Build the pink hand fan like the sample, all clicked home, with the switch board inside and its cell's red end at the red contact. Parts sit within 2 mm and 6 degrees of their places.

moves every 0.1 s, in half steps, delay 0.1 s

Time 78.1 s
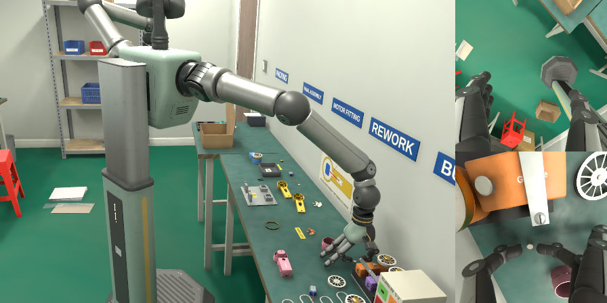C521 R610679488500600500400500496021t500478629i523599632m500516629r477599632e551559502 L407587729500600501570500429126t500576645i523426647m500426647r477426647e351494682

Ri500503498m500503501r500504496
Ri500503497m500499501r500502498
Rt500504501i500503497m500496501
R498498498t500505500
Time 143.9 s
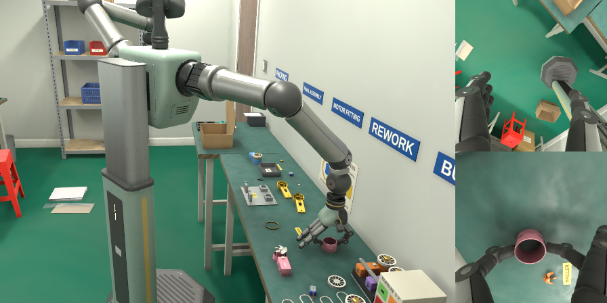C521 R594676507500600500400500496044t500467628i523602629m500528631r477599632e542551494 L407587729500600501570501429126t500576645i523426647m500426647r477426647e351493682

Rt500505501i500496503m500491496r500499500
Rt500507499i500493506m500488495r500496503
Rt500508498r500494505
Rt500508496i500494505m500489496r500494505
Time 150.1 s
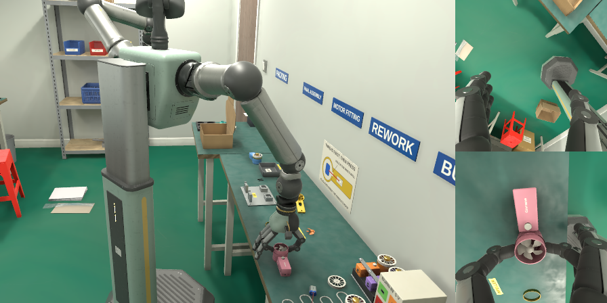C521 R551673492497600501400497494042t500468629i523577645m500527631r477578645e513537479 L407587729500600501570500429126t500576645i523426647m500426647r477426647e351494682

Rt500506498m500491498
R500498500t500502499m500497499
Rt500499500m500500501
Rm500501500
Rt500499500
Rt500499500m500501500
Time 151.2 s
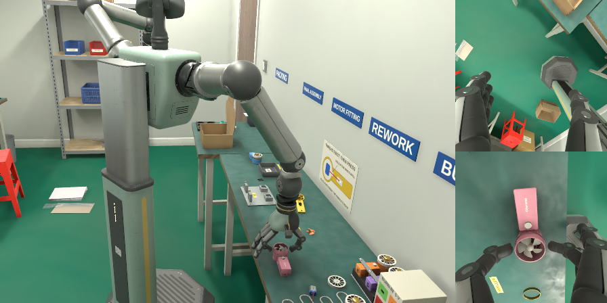C521 R551671492497600501400498494057t500461633i523584642m500536635r477584642e512536479 L407587729500600501570500429126t500576645i523426647m500426647r477426647e351494682

R499462526i500509494r500512491e482486498
R501472572500502500500i500508494r500509493e494498497
R502486615500502498500i500507495m500499500r500506495
R504496635498502498500i500505496
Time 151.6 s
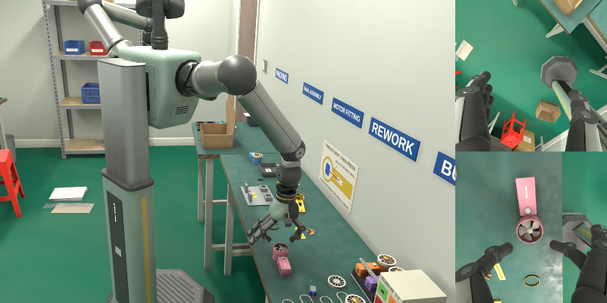C521 R550664500498600501400498495058t500462635i523597633m500537636r477600632e510534479 L407587729500600501570501429126t500576645i523426647m500426647r477426647e351494682

R504504637498502498500
R504510621i500501499
R502514601500500498500e568540525
R501516572e552538521
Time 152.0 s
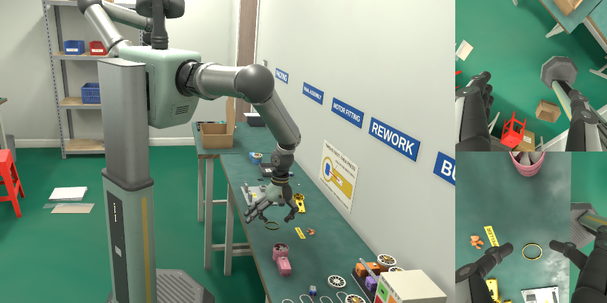C521 R551665528499600500400499496057t500462634i523602630m500537637r477602629e523540483 L407587729500600501570500429126t500576645i523426647m500426647r477426647e351494682

R499516546t500500501
R498512522
R497508506500502500500
R498504500
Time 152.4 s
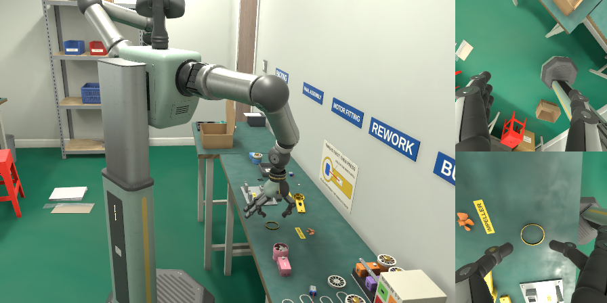C521 R551669539500600500400500496057t500462635i523602629m500536637r477602629e532546487 L407587729500600501570500429126t500576645i523426647m500426647r477426647e351493682

hold
hold
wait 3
R498500500
R498502500
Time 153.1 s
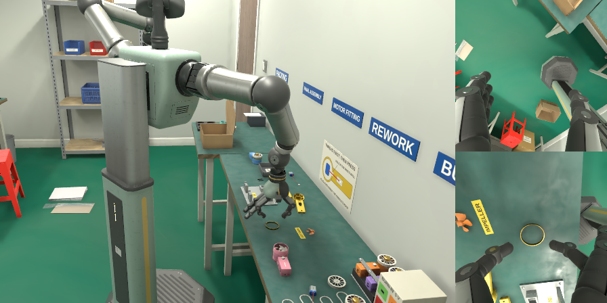C521 R551669540500600500400500497057t500462635i523602629m500536637r477602629e533546487 L407587729500600501570500429126t500576645i523426647m500426647r477426647e351493682

R496510500
R494516501
R496524502
R496528500
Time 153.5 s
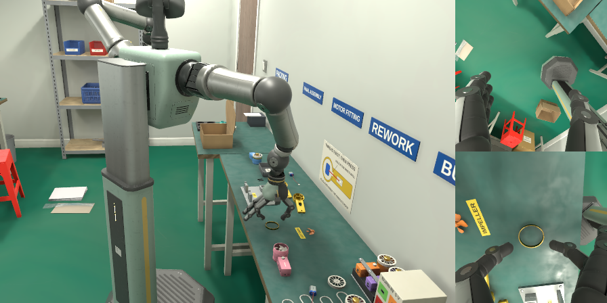C521 R550672540500600500400500497057t500462635i523602629m500536637r477602629e534547488 L407587729500600501570500429126t500576645i523426647m500426647r477426647e351493682

R496526500
R498520500
R498512498500500498500
R498504500
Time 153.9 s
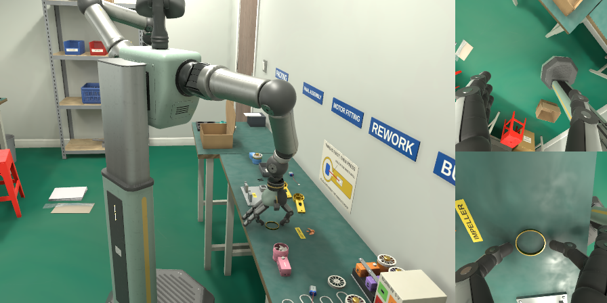C521 R550677540500600500400500497057t500462635i523602629m500536637r477602629e538549491 L407587729500600501570500429126t500576645i523426647m500426647r477426647e351493682

R498500500
hold
hold
R498502500t500504495m500496496
R498506500t500505494m500495494
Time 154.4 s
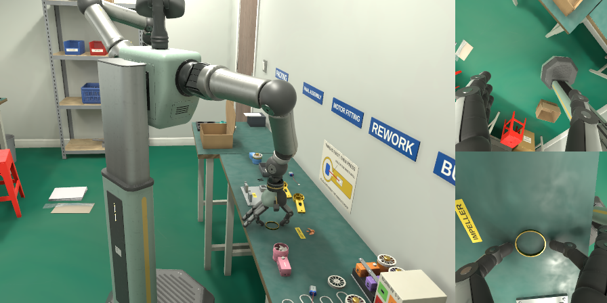C521 R550678540500600500400500497056t500462635i523602629m500536636r477602629e538549491 L407587729500600501570500429126t500576645i523426647m500426647r477426647e351493682

R500508498m500495495
R500506498t500502497m500496498
Rm500496499
Rt500501500m500499500
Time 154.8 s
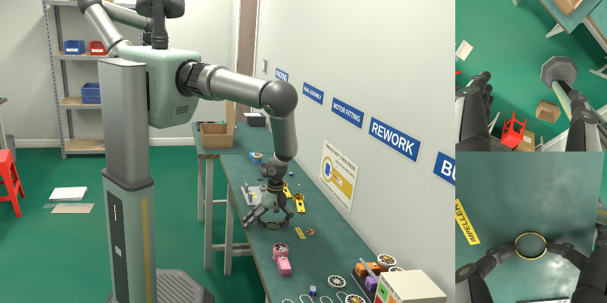C521 R550680540500600500400500497046t500467629i523602629m500530631r477602629e539550492 L407587729500600501570500429126t500576645i523426647m500426647r477426647e351493682

Rt500499504i500499501m500497499
Rt500501504i500495505m500495498r500495504
Ri500494505r500494505
Rt500503499i500494505m500495499r500494505
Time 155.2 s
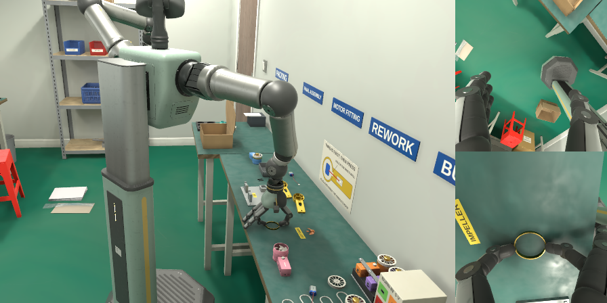C521 R550679540500600500400500497044t500466631i523600632m500528630r477600631e539550492 L407587729500600501570500429126t500576645i523426647m500426647r477426647e351493682

Rt500504498i500494505r500494505
Ri500494505r500494505
Rt500503498i500495504r500494505
Ri500497502r500495504
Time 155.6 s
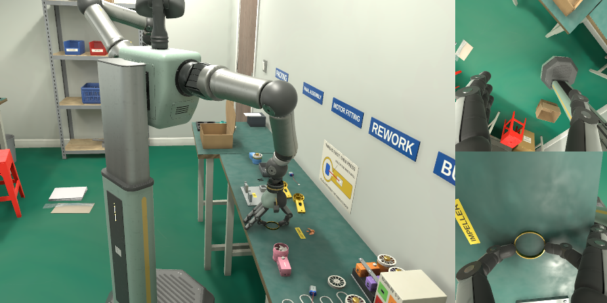C521 R550679540500600500400500497043t500467630i523596635m500528630r477596635e539550492 L407587729500600501570500429126t500576645i523426647m500426647r477426647e351493682

Rt500503498r500497502
hold
R500500498i500497502m500494499r500497502
R502496498i500496503r500496503
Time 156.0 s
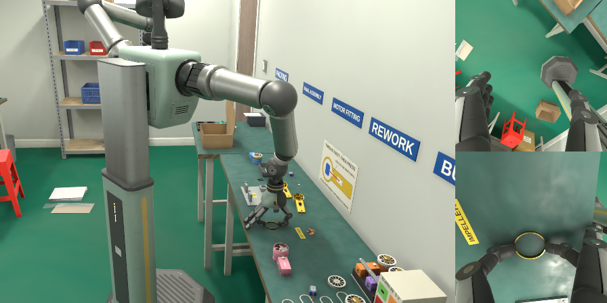C521 R550679540499600500400499496043t500467630i523594637m500528631r477594637e539550492 L407587729500600500570500429126t500576645i523426647m500426647r477426647e351494682

R502484496
R501470488
R498462462500498498500t500504498i500499500r500499501
R497458433e431464463
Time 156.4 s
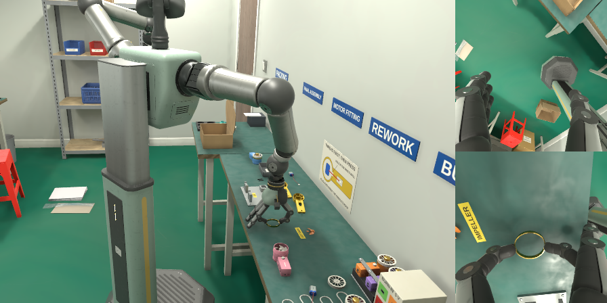C521 R550675538500600500400500496043t500467630i523589640m500528631r477590640e536548490 L407587729500600500570500429126t500576645i523426647m500426647r477426647e351494682

R497460409
R497462395
R496466385500498498500
R498470387e425460482
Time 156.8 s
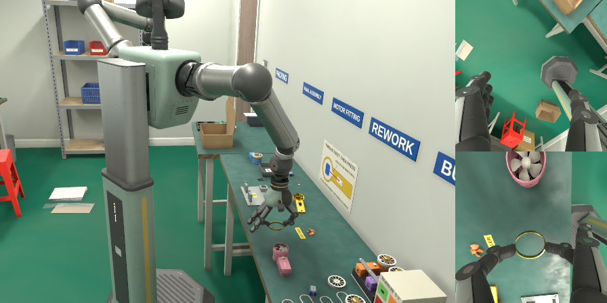C521 R550666517501600500400501496043t500467629i523584643m500528631r477589640e520538482 L407587729500600501570500429126t500576645i523426647m500426647r477426647e351494682

R499478397
R499486413498500500500
R499496436
R499502454
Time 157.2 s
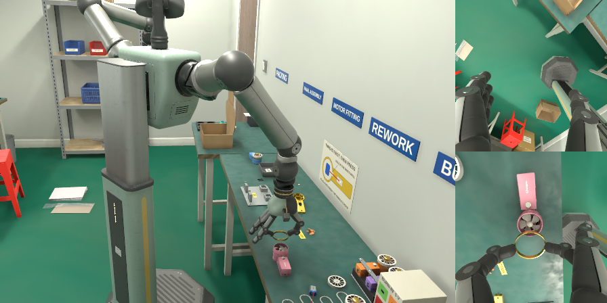C521 R550662496501600500400501495043t500467629i523584643m500528631r477589640e508531479 L407587729500600501570500429126t500576645i523426647m500426647r477426647e351494682

R498504478
R499504492
hold
R500500502500500498500
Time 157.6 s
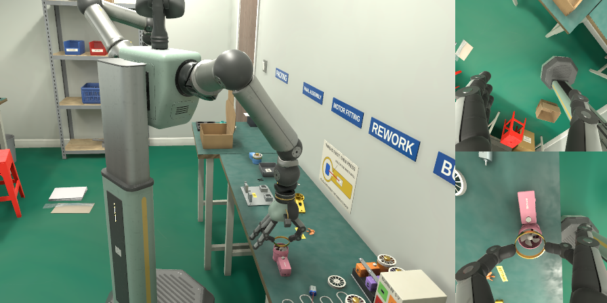C521 R550663492501600499400501495043t500467629i523584643m500528631r477589640e507530479 L407587729500600501570500429126t500576645i523426647m500426647r477426647e351494682

hold
hold
hold
R500500500500500502500
R500502500
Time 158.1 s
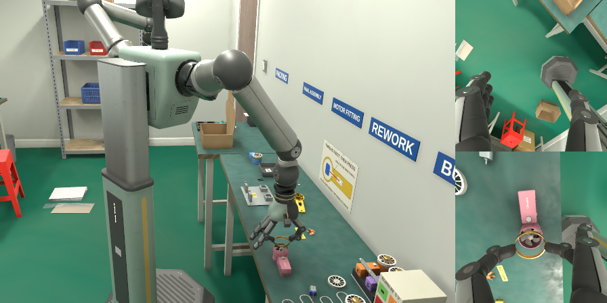C521 R551663492502600500400502495043t500467629i523584643m500528631r477589640e507530479 L407587729500600501570500429126t500576645i523426647m500426647r477426647e351494682

R500508502501498506500
R502516502501498508500
R502522502499500506500
R500524500500500504500
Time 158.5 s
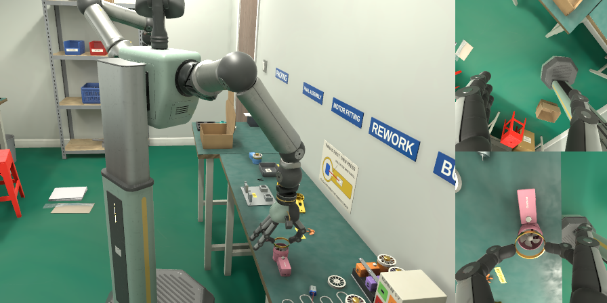C521 R551665492498600500400498494043t500467629i523584643m500528631r477589640e511532480 L407587729500600501570500429126t500576645i523426647m500426647r477426647e351494682

R498522500e510518499
R498518500
R498510500
R500504500
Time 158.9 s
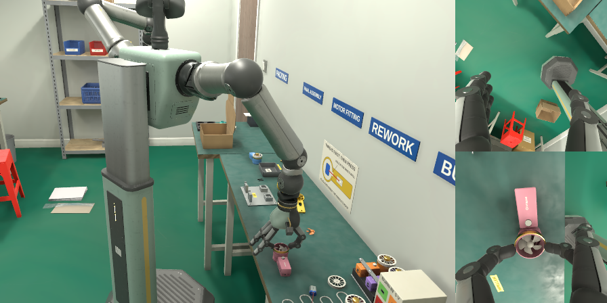C521 R551670492496600500400496494043t500468629i523584643m500528631r477589640e514535480 L407587729500600501570500429126t500576645i523426647m500426647r477426647e351494682

hold
hold
hold
Rt500502500i500502499m500496499
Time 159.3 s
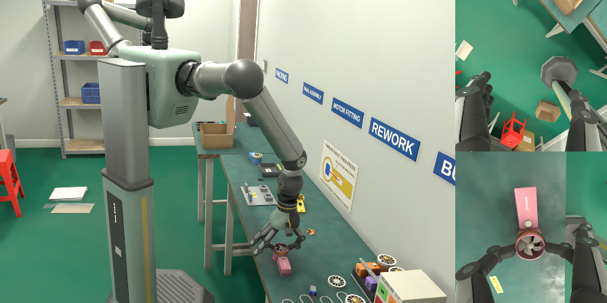C521 R551671492496600500400496494043t500468629i523584643m500528631r477589640e514536480 L407587729500600501570500429126t500576645i523426647m500426647r477426647e351494682

R500498500t500499500i500501500m500499500
Rm500501500
Rt500499500
Rt500498500i500499500m500502500
Ri500501500m500502500r500501499
R498498500t500495504i500503498m500506503r500503498
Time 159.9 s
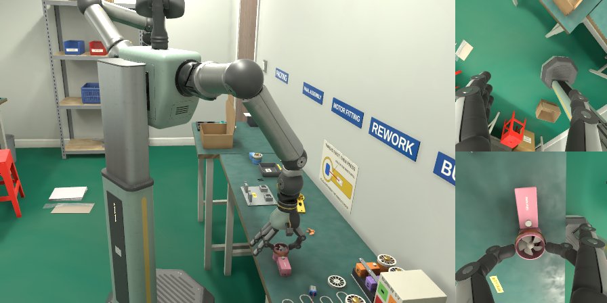C521 R551671492496600500400496494046t500466629i523584643m500530631r477589640e514536480 L407587729500600501570500429126t500576645i523426647m500426647r477426647e351494682

R498494500t500494507i500511493m500507506r500508494
R498488500t500497505i500512492r500509494
R500480500500502500500t500500502i500510493r500508493
R507470495500506500500i500506495r500507494
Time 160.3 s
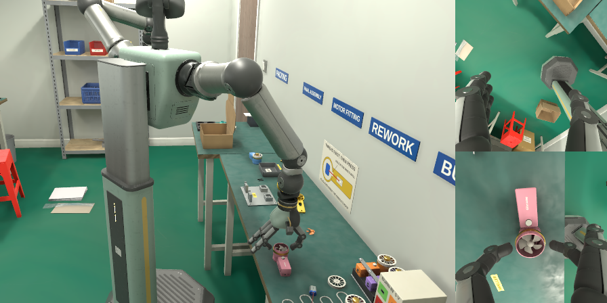C521 R551669492496600500400496494058t500461635i523594636m500537637r477596635e513535480 L407587729500600501570500429126t500576645i523426647m500426647r477426647e351494682

R516464486500514500500i500505496
R535470473500532498500t500500499
R552484461500546498500t500499500i500504497r500501499e506514499
R565492452500552498500i500504496e518526500
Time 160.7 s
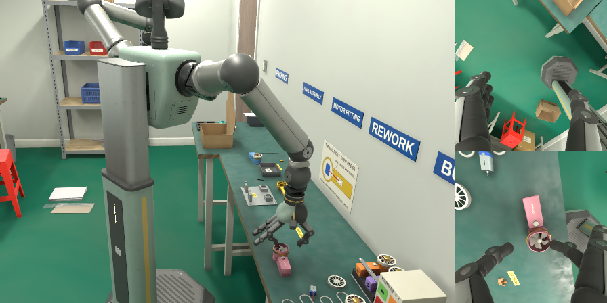C521 R557663488497600500401497512057t500462635i523599632m500537637r477602630e511533480 L407587729500600501570500429126t500576645i523426647m500426647r477426647e351494682

R567496453500552498500e526526503
R565498452498554498500i500504497e532530505
R563502454498554498500i500503498e535532508
R563506454498554498500i500503497e539536510
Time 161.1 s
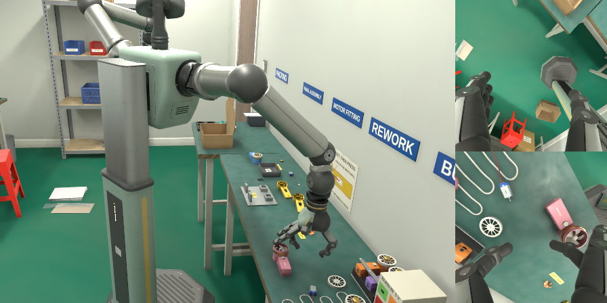C521 R572662478498600501414498550058t500461635i523601631m500537637r477602629e516538480 L407587729500600501570500429126t500576645i523426647m500426647r477426647e351494682

R559510456498550498500
R554514461498544498500t500501500i500502498
R544516466498538498500
R531518477498526498500
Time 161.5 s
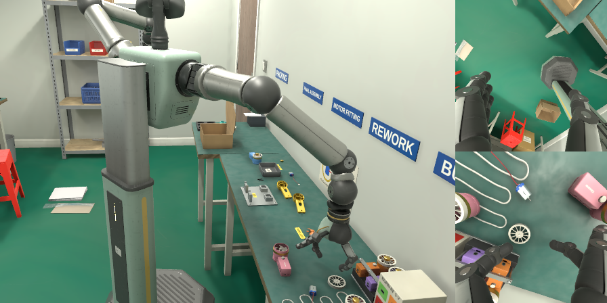C521 R585665469500600501438499578058t500461635i523600631m500537637r477602629e526546484 L407587729500600501570500429126t500576645i523426647m500426647r477426647e351494682

R520518486498516498500
R509512493
R500506498500502500500
hold
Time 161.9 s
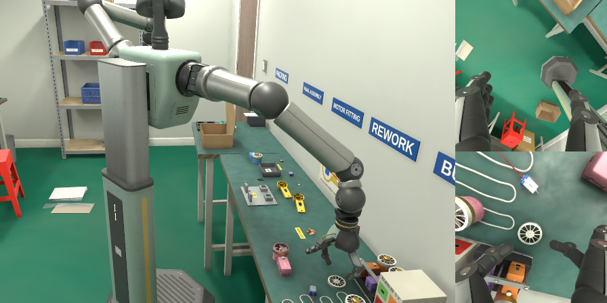C521 R589669466500600500446500584058t500462635i523601631m500537637r477602629e532550487 L407587729500600501570500429126t500576645i523426647m500426647r477426647e351494682

hold
hold
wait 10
R498502500
R498510498
